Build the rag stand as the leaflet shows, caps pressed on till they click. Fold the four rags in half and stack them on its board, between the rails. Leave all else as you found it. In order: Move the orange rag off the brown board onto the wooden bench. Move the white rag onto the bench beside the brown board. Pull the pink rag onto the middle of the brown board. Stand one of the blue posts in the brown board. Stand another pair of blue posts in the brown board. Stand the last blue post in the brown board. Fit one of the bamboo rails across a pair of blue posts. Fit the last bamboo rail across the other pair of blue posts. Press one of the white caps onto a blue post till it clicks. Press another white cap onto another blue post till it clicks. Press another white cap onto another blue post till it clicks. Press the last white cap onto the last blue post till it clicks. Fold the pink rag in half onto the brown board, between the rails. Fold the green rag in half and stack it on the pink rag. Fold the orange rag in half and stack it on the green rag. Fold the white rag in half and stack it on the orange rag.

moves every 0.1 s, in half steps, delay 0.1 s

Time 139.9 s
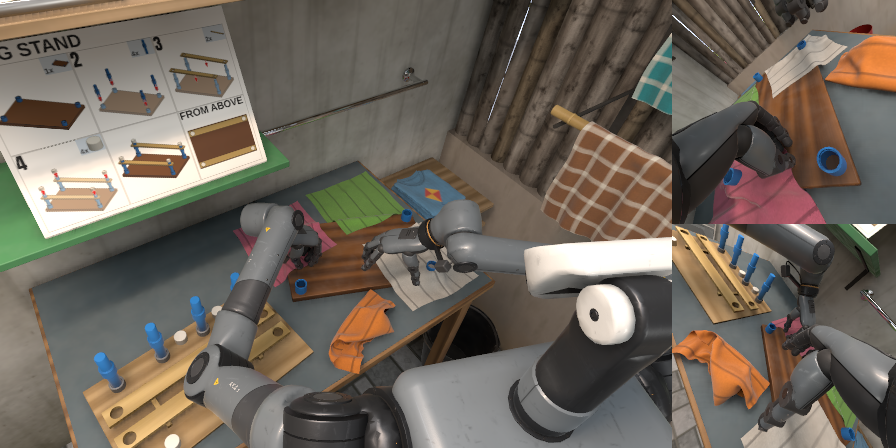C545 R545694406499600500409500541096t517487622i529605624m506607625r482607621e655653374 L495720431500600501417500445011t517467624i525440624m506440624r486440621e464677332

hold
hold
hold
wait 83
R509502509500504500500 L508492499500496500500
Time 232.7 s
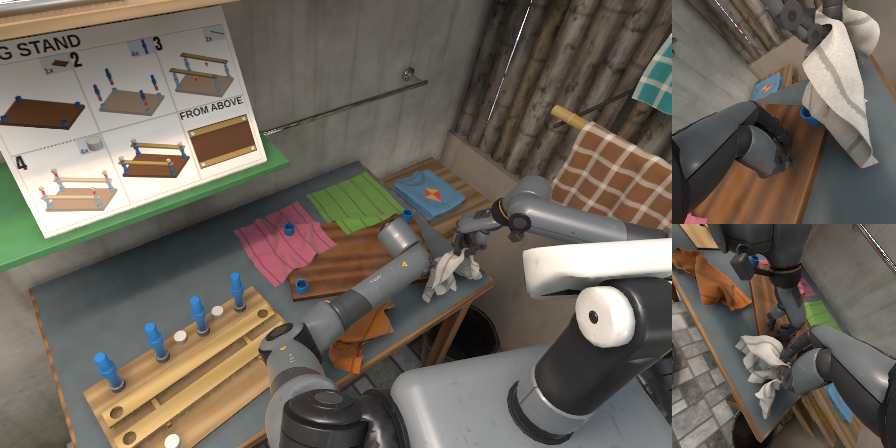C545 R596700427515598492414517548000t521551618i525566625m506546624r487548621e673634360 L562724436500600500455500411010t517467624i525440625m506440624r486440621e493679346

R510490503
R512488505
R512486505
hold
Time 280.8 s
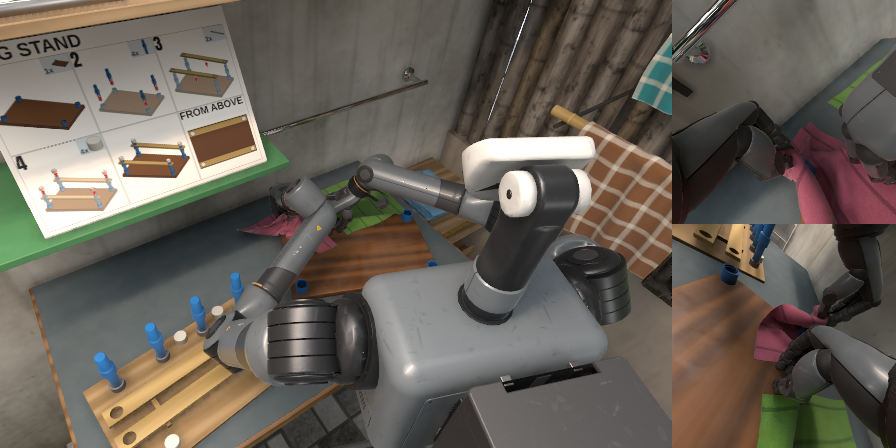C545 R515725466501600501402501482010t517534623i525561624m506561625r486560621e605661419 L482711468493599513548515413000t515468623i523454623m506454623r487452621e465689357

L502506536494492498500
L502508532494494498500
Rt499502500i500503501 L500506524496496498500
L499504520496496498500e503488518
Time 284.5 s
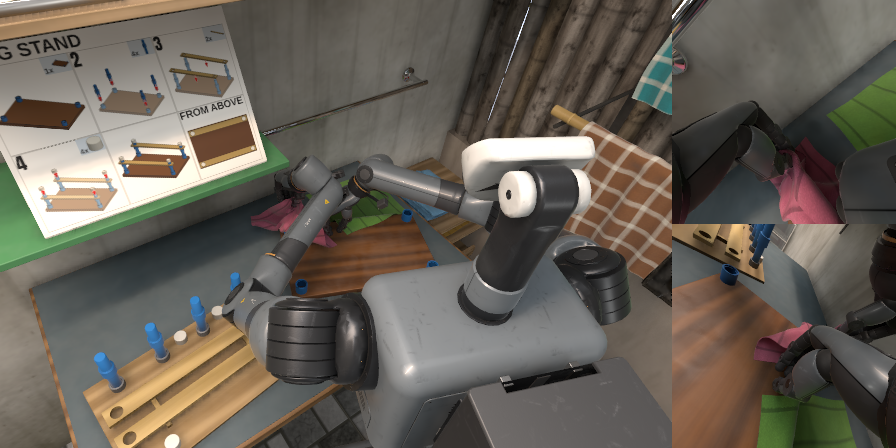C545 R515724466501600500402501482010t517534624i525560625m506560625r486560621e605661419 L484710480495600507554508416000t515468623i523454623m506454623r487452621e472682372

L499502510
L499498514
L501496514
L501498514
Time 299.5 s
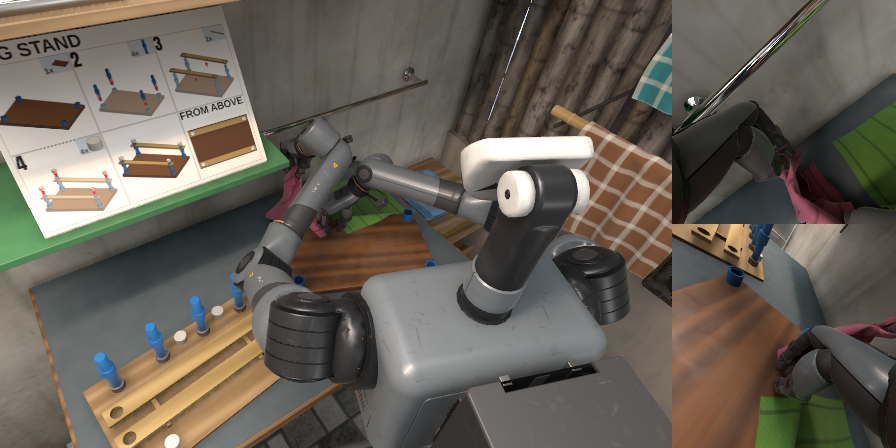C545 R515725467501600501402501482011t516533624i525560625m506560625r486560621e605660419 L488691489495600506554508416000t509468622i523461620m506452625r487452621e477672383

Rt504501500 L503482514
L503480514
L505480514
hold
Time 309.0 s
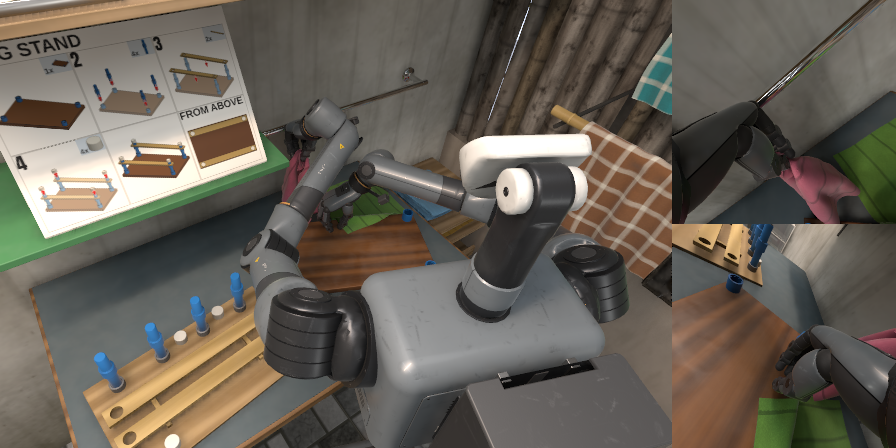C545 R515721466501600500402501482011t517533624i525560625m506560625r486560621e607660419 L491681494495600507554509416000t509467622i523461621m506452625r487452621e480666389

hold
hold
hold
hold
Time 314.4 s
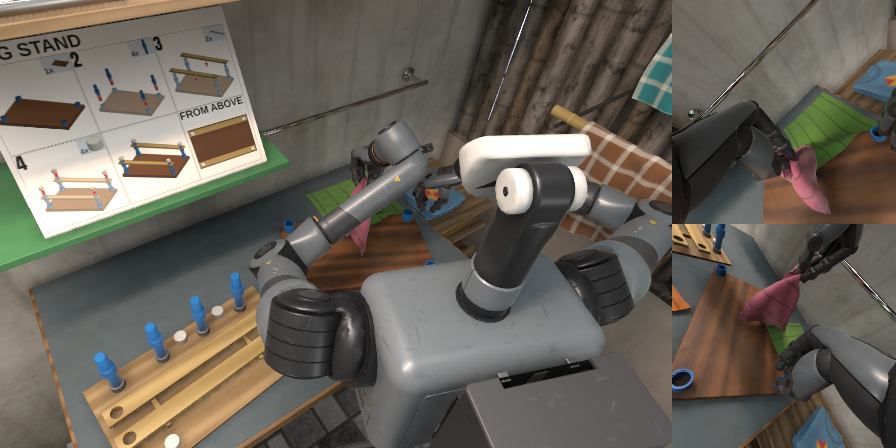C545 R576699466500600500405500532011t517533624i525560625m506560625r486560621e662642397 L535678464500600500541500409000t509467622i523461621m506452625r487452621e484671387

L530536468498506500500e495512490
L512552473500504500500
L491558479500504500500
L475560484
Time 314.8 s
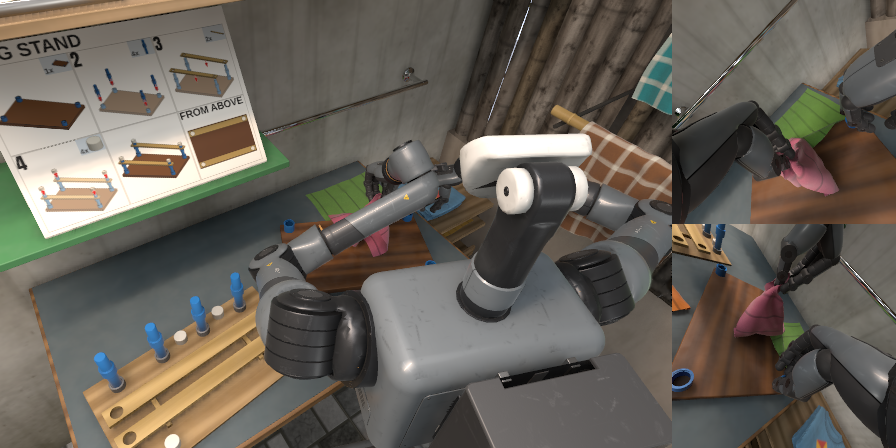C545 R576699466500600500405500532011t517533624i525560625m506560625r486560621e662642397 L542687456500600500536500407000t509467622i523461621m506452625r487452621e482675383

L467560486
L463556488
L461552488500502498500
L457550485
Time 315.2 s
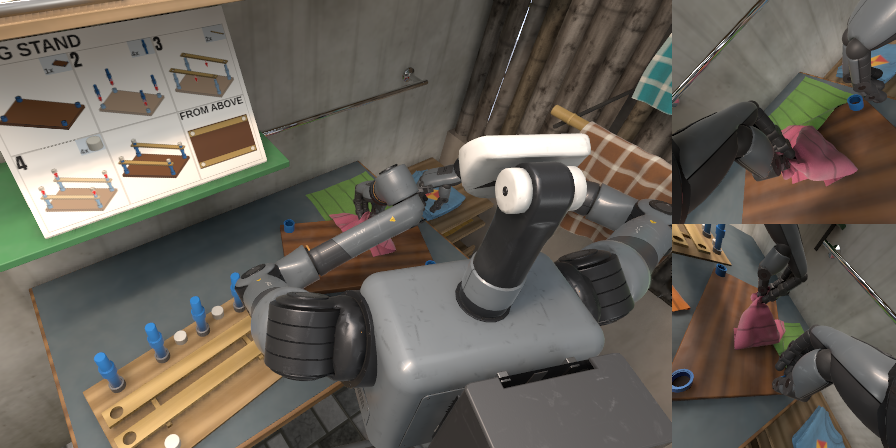C545 R576699466500600500405500532011t517533624i525560625m506560625r486560621e662642397 L536698454500600500535500406000t509467622i523461621m506452625r487452621e476679377

L453548485500504500500
L453548487
L453546487500502500500
L455544487500502500500
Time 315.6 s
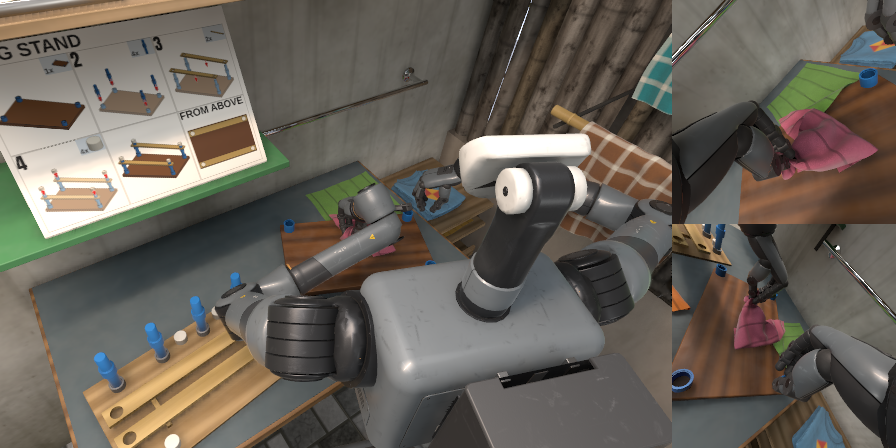C545 R576699466500600500405500532011t517533624i525560625m506560625r486560621e662642397 L526709451500600500533500406000t509467622i523461621m506452625r487452621e468683368

L459542487500502500500
L463536490500502500500
L472526492500502500500
L480518495500502500500
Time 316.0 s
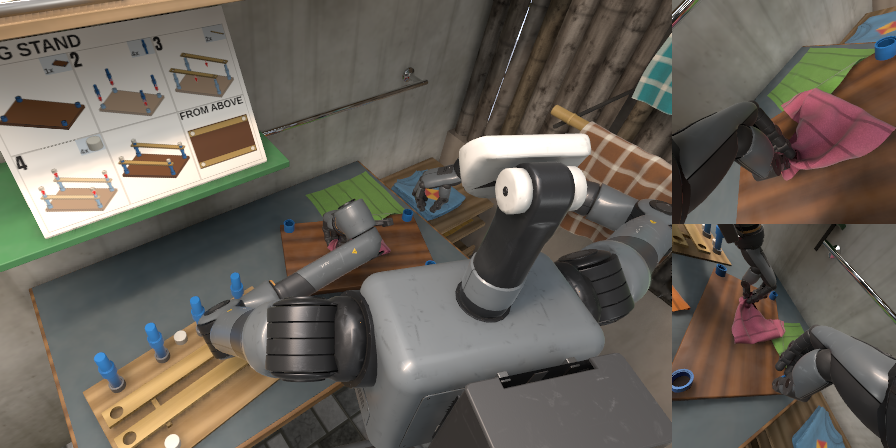C545 R576699466500600500405500532011t517533624i525560625m506560625r486560621e662642397 L517718448500600500532500405000t509467622i523461621m506452625r487452621e462685360

L490510497
hold
L500500500
hold
hold
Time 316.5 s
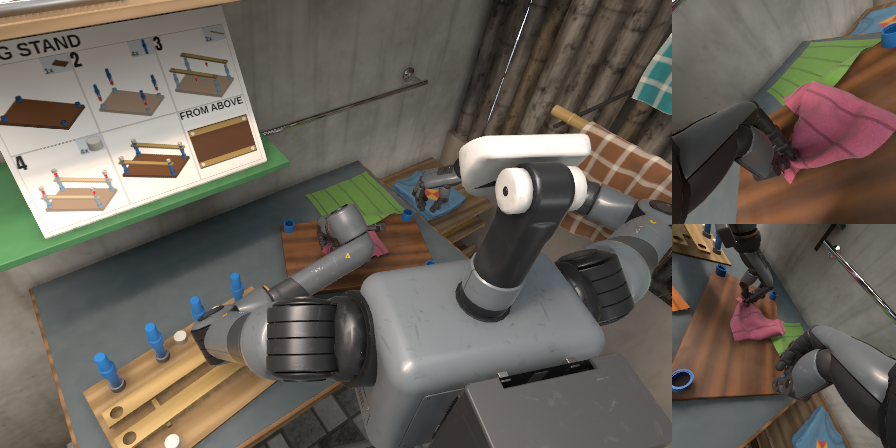C545 R576699466500600500405500532011t517533624i525560625m506560625r486560621e662642397 L514721448500600500531500405000t509467622i523461621m506452625r487452621e460685358

hold
L500498498
L502496496
L502496496
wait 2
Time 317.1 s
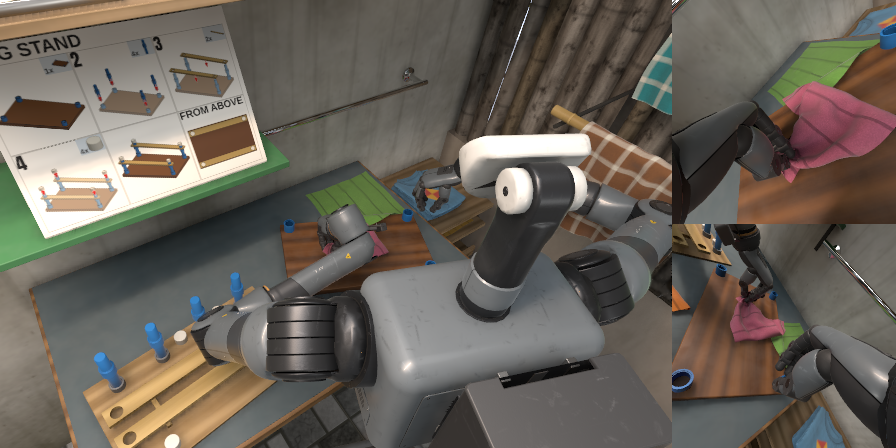C545 R576699466500600500405500532011t517533624i525560625m506560625r486560621e662642397 L515720447500600500531500405000t509467622i523461621m506452625r487452621e460685358

hold
Lt510477492i500504498m500506496r500497500
Lt509493498i501485505m500491499r499486501
Lt508513501i503466506m500479500r498477501
Lt507522502i503466504m500472501r498476500
Lt503523502i502477500m500481500r499485499
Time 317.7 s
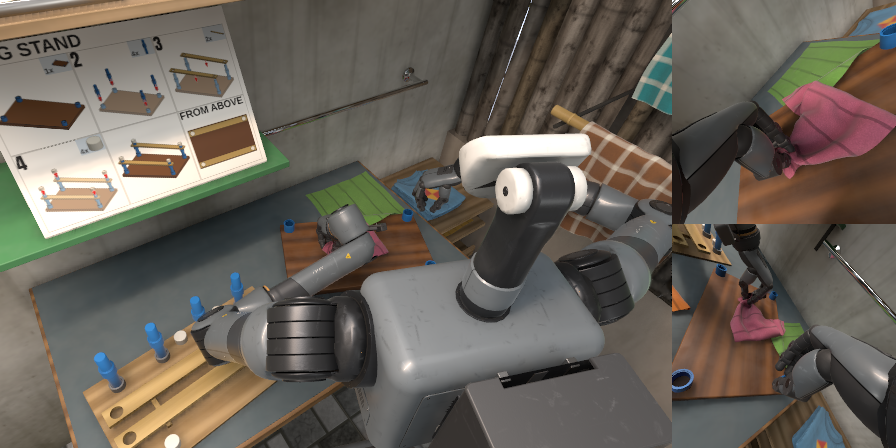C545 R576699466500600500405500532011t517533624i525560625m506560625r486560621e662642397 L515720447500600500531500405005t515465622i524446625m506442625r486439622e460685358

Lt500512501i501488498m500488499r499491499
Lt500504500r499494499
hold
Lt500499500
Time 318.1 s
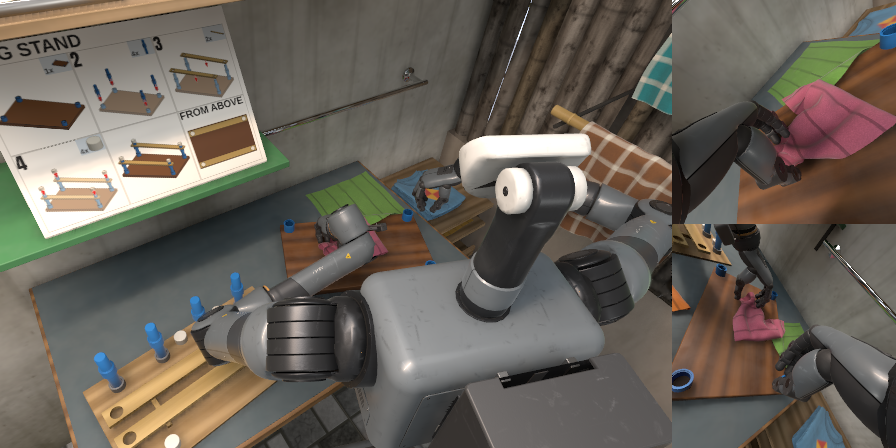C545 R576699466500600500405500532011t517533624i525560625m506560625r486560621e662642397 L515720447500600500531500405050t517487624i526421625m506421625r485422621e460685358

Lr500499500
hold
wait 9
L496482496t500505500i500495500m500495500r500495500
L495464492500498500500
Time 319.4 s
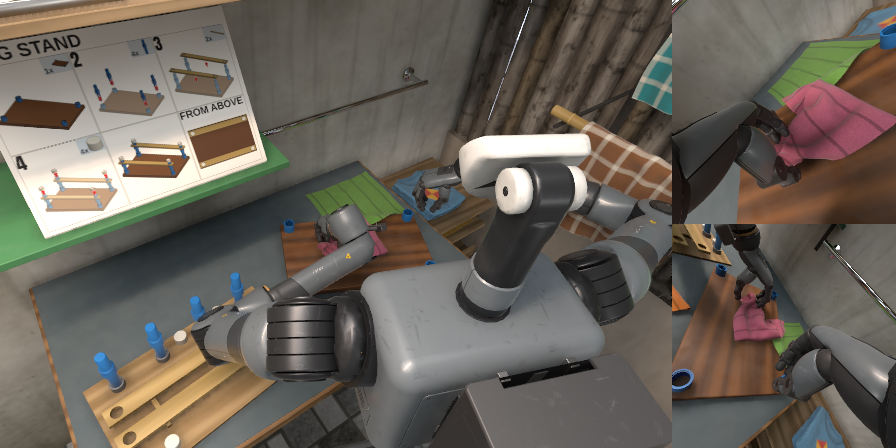C545 R576699466500600500405500532011t517533624i525560625m506560625r486560621e662642397 L515720447500600500531500405050t517486624i527420625m506420625r484420621e460685358

L489446487500494500500
L483434483500492500500
L476436470500492502500
L466444460500492502500
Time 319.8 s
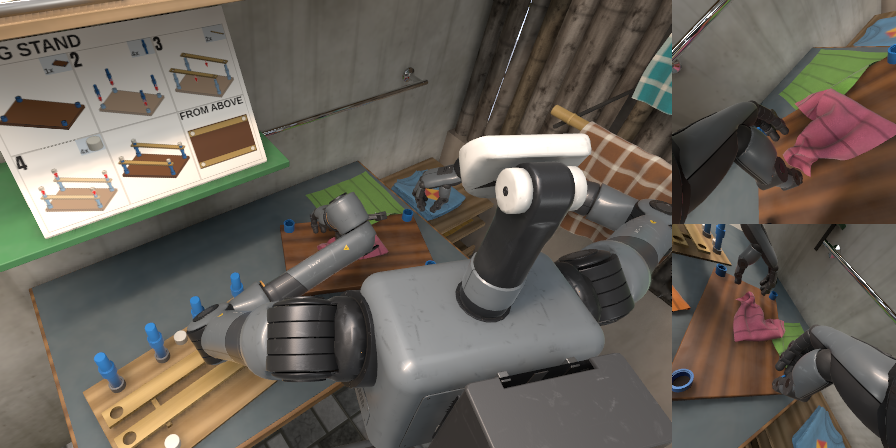C545 R576699466500600500405500532011t517533624i525560625m506560625r486560621e662642397 L512708444501600500535500406059t517491624i527416625m506415625r484415621e458684358

L459454451500490500500
L455466445498490500500
L453470443498490500500
L453472443498490502500
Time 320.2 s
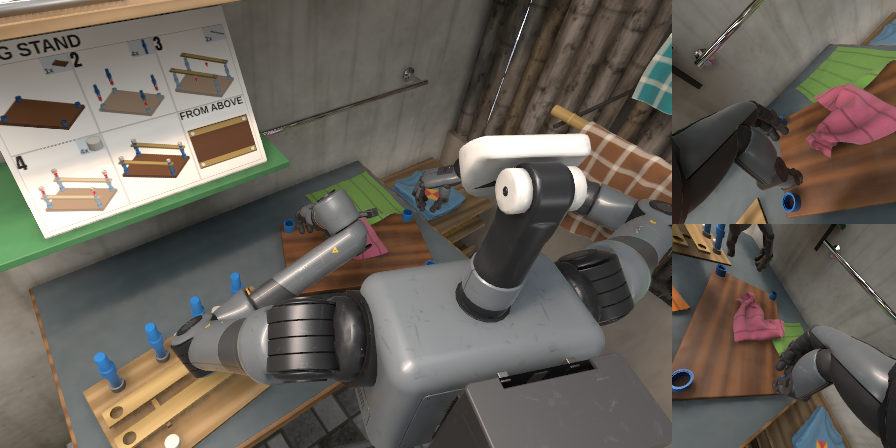C545 R576699466500600500405500532011t517533624i525560625m506560625r486560621e662642397 L503698433500600500541500409059t517491624i527416625m506415625r484415621e453683351

L453472443500490502500e469490452
L455472443500490500500e471488450
L461474449498492500500e491504453
L468478460500494500500e555560453
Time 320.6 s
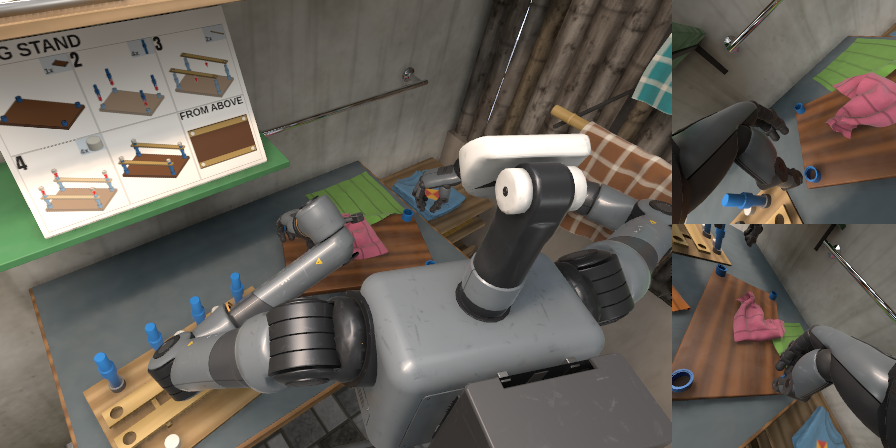C545 R576699466500600500405500532011t517533624i525560625m506560625r486560621e662642397 L493692420500600501548501412059t517491624i527416625m506415625r484415621e447682340

L470480464500496502500e633610454
L470480464500494502500e683610465
L468480462500492502500e704580481
L468482462500492502500e715546495
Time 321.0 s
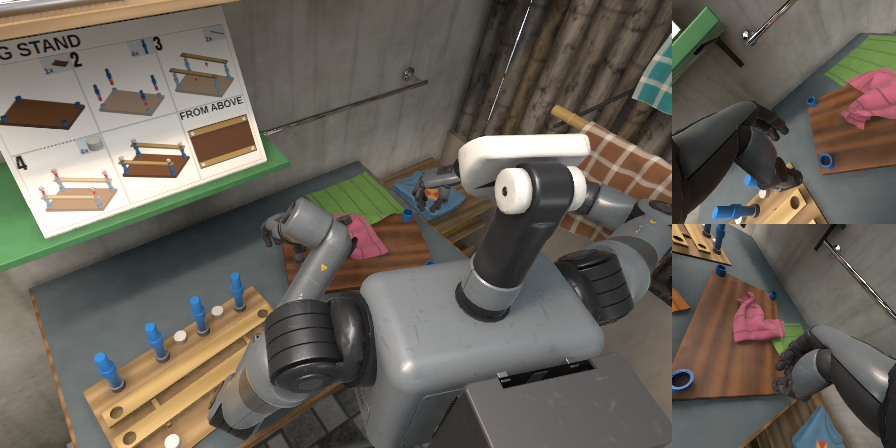C545 R576699466500600500405500532011t517533624i525560625m506560625r486560621e662642397 L486687412501600501552501414059t517491624i527416625m506415625r484415621e471699331

L470486464498492502500e702510509
L481494477e626494510
Le542494505
hold
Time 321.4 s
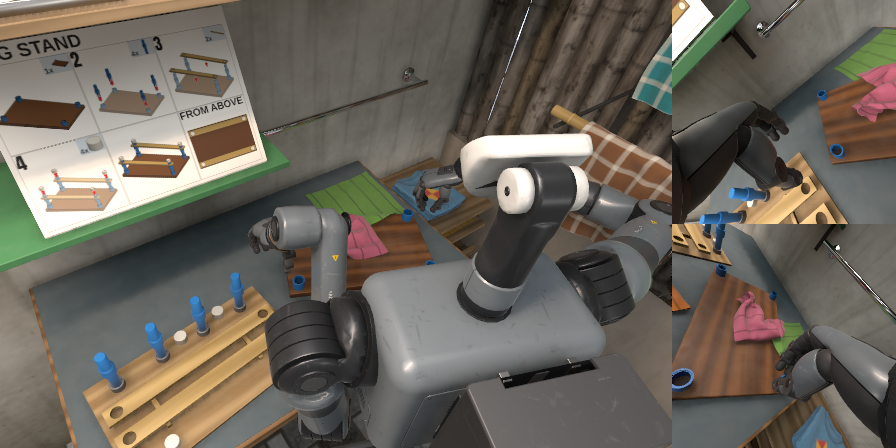C545 R576699466500600500405500532011t517533624i525560625m506560625r486560621e662642397 L481685406501600501555500417059t517491624i527416625m506415625r484415621e509704331

L498500502
hold
hold
hold
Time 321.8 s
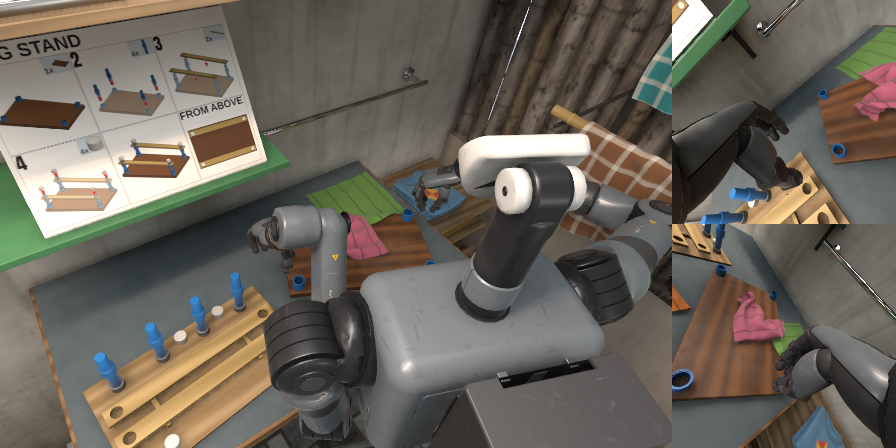C545 R576699466500600500405500532011t517533624i525560625m506560625r486560621e662642397 L481685406500600500555500417059t517491624i527416625m506415625r484415621e509704331

hold
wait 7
L500500502
L500500504 B498500500
L498500508 B495500500
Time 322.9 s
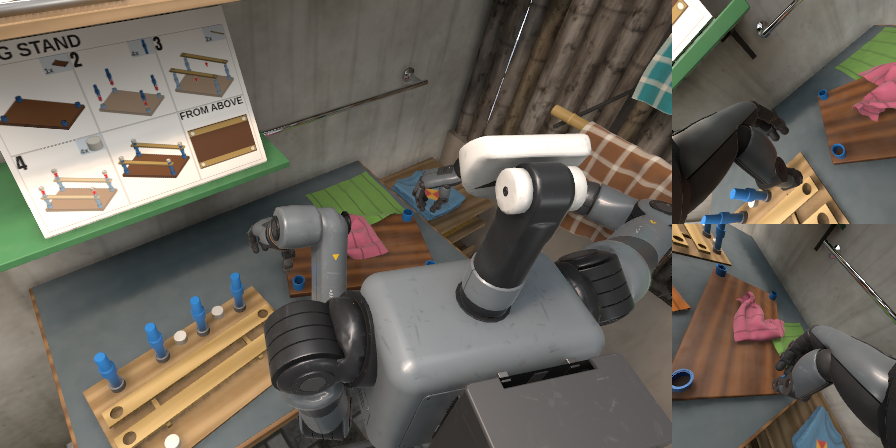C545 R576699466500600500405500532011t517533624i525560625m506560625r486560621e662642397 L481685406500600500555500417059t517491624i527416625m506415625r484415621e509704331

L497500512 B493500500
L497498514 B492500500
L495498518 B490500500
L495500524 B488500500
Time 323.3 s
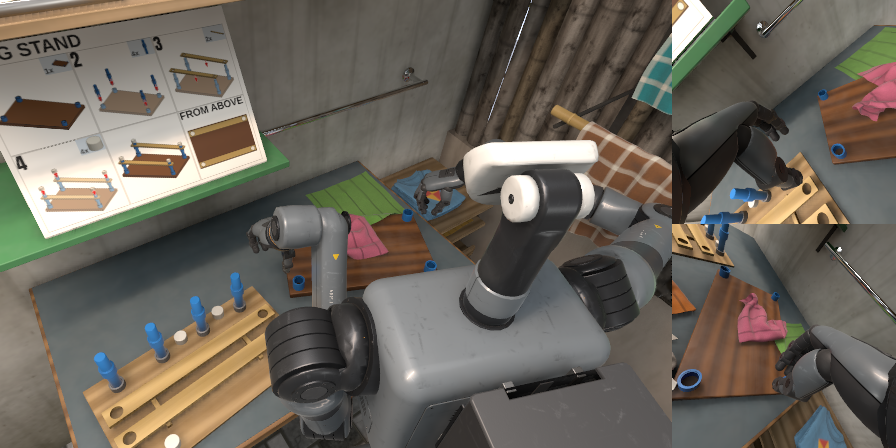C545 R577699463500600500405500532011t517533624i525560625m506560625r486560621e663642395 L481685406500600500555500417059t517491624i527416625m506415625r484415621e509704331

L494500526 B487500500
L494500526 B486500500
L492500528 B485500500
L492500530 B484500500
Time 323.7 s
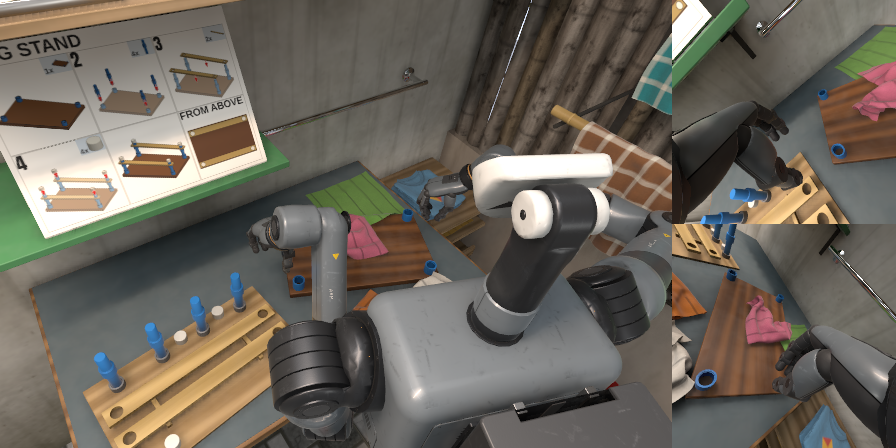C545 R578699457500600500405500532011t517533624i525560625m506560625r486560621e664642389 L481685406500600500555500417059t517491624i527416625m506415625r484415621e510703331

L494498532 B484500500
L494498530 B485500500
L494500530 B485500500
L492500528 B485500500
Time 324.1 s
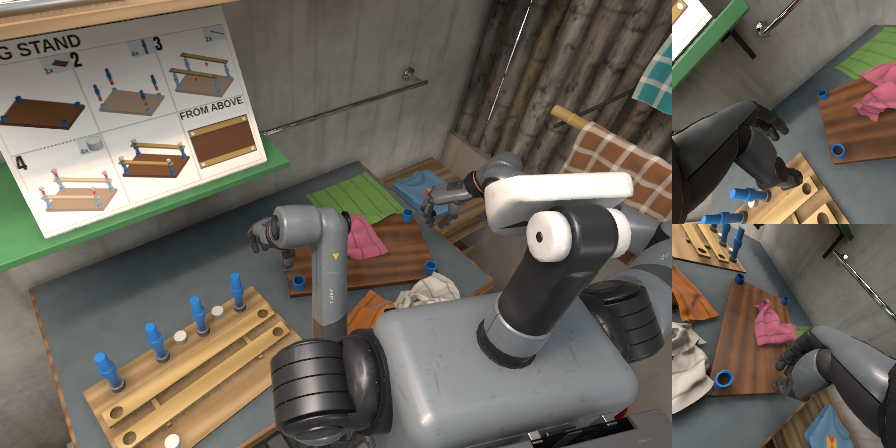C545 R580699451500600500405500532011t517533624i525560625m506560625r486560621e665642383 L481685406500600500555500417059t517491624i527416625m506415625r484415621e510702329

L492500526 B486500500
L495498524 B487500501
L495500522 B489500501
L497500518 B491500500
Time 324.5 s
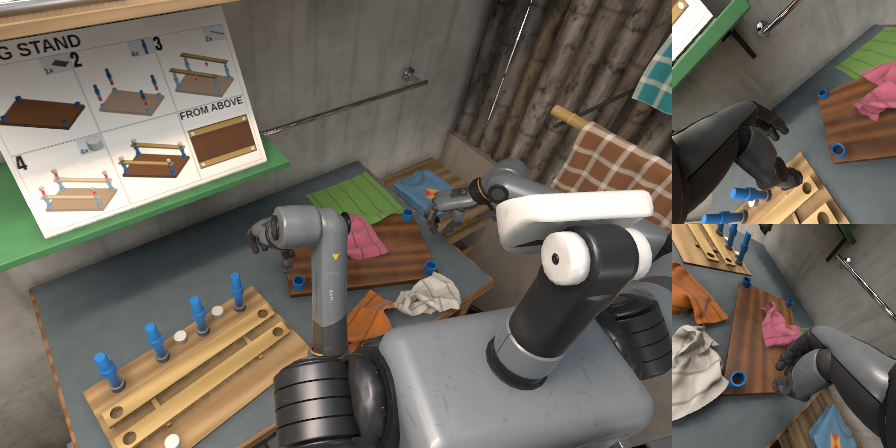C545 R581699445500600500405500532011t517533624i525560625m506560625r486560621e667642377 L481685406500600500555500417059t517491624i527416625m506415625r484415621e510701328

L497500516 B492500500
L497500512 B494500500
L498500506 B496500500
hold
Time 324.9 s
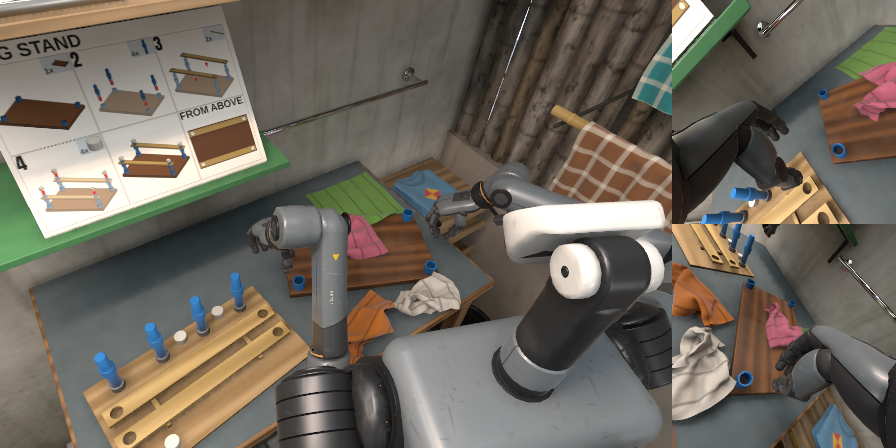C545 R582699442500600500405500532011t517533624i525560625m506560625r486560621e667642373 L481685406500600500555500417059t517491624i527416625m506415625r484415621e510700327

hold
hold
L488500493t500495500i499505500m500505500r500505500e480504495
L473500484500498500500e459506487
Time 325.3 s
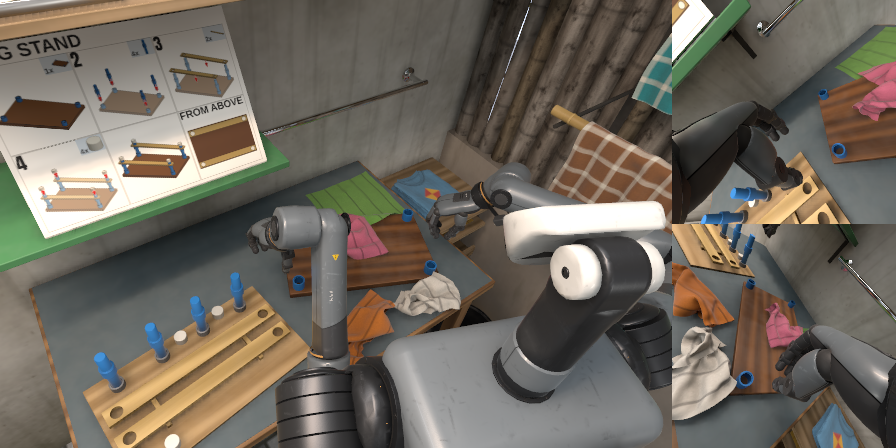C545 R582699442500600500405500532011t517533624i525560625m506560625r486560621e668642373 L481685406500600500555500417059t517491624i527416625m506415625r484415621e510700326

L457500477t500495500i500505500m500505500r500505500e441508480
L448502473500498500500i500501500m500501500r500503500e430506474
L442502468500498500500t500488498i500506499m500503499e426504467
L442502468500498500500t500499500i500501500m500501500e428500461
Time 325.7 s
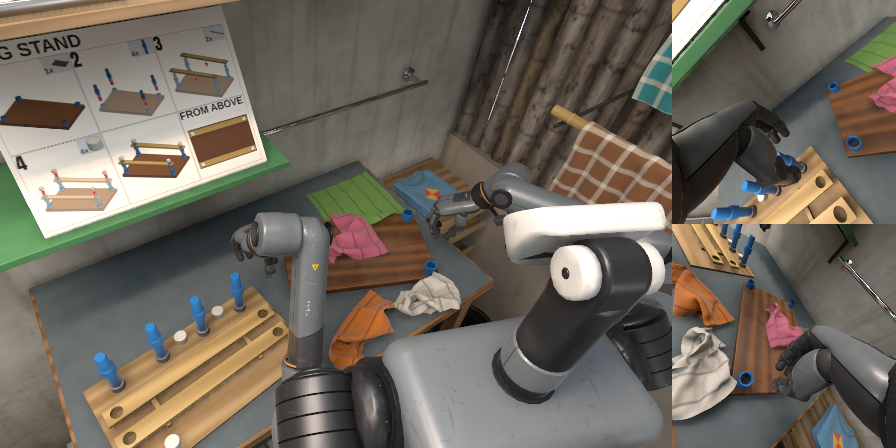C545 R582699442500600500405500532011t517533624i525560625m506560625r486560621e668642373 L471685401500600500556500417048t517485624i526421625m506420625r485421621e498702322

L442502470500498500500t500491499i500506500m500504500e430496460
L442504472500498500500t500505500i500498500m500500501e448494463
L442506472t500504500i500498500e472498470
L441510474500498500500m500499500e486500475
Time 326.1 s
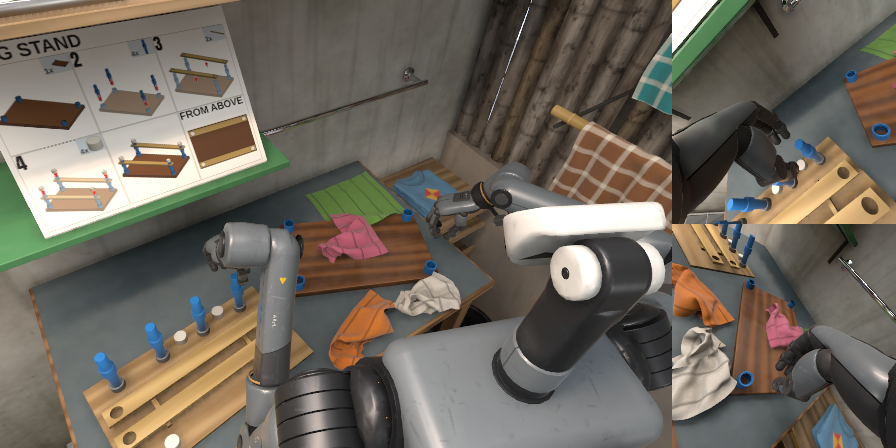C545 R582699442500600500405500532011t517533624i525560625m506560625r486560621e668642373 L458686394500600500558500418041t517481623i526424624m506423625r485421621e484701314

L441512476e487500477
L443514478
L445514481
L453510483
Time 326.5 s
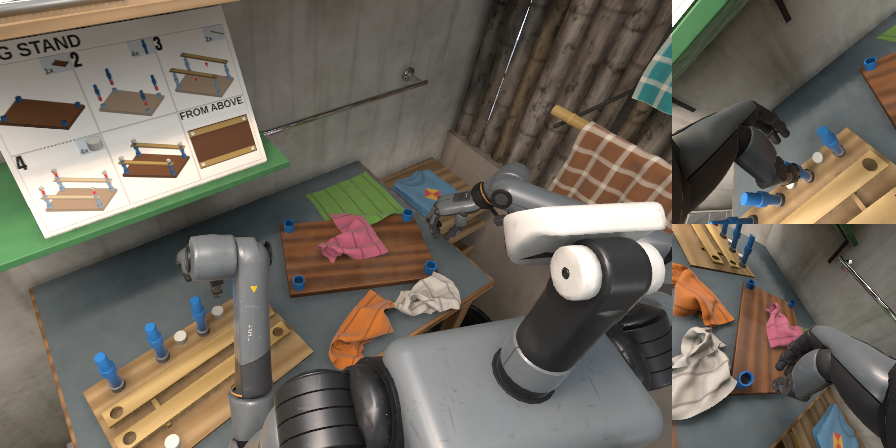C545 R582699442500600500405500532011t517533624i525560625m506560625r486560621e668642373 L446689389500600500558500419045t517484623i526422624m506422625r485421621e482701309

L465506488
L477506491
L488504495
hold
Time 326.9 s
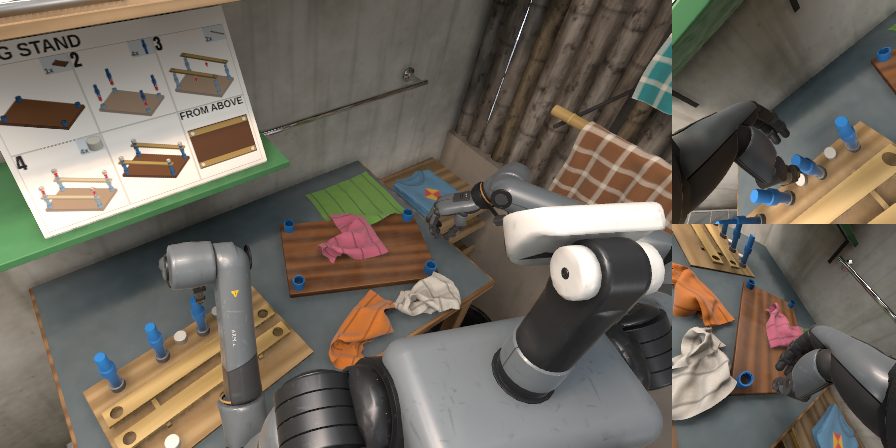C545 R582699442500600500405500532011t517533624i525560625m506560625r486560621e668642373 L439691386500600500558500419046t517484623i526422624m506422625r485421621e480701306

hold
L500508500
L500518498
L502528498
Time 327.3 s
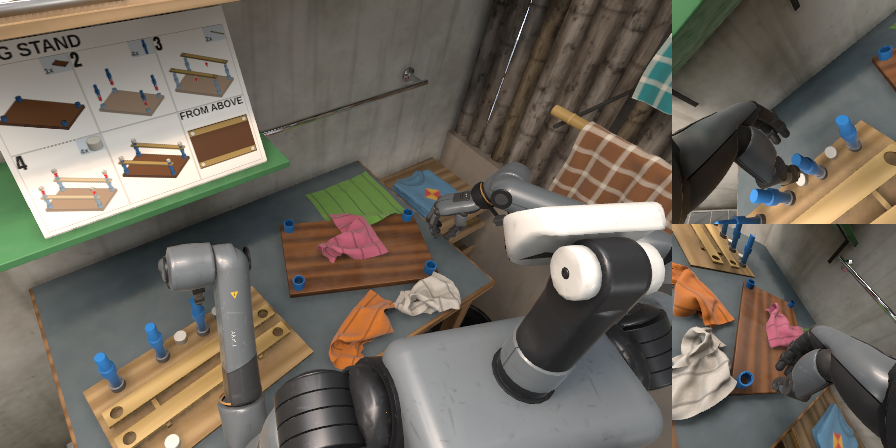C545 R582699442500600500405500532011t517533624i525560625m506560625r486560621e668642373 L438692386500600500558500419046t517484623i526422624m506422625r485421621e480701306

L500536498
L500540498
L500540498
L500536498
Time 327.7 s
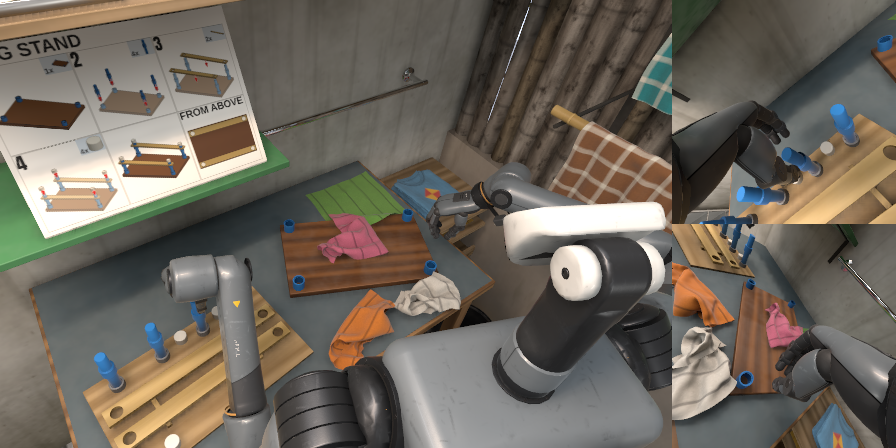C545 R582699442500600500405500532011t517533624i525560625m506560625r486560621e668642373 L439700386500600500558500419046t517484623i526422624m506422625r485421621e483702301

L500530498
L500524498
L500516498
L500508498
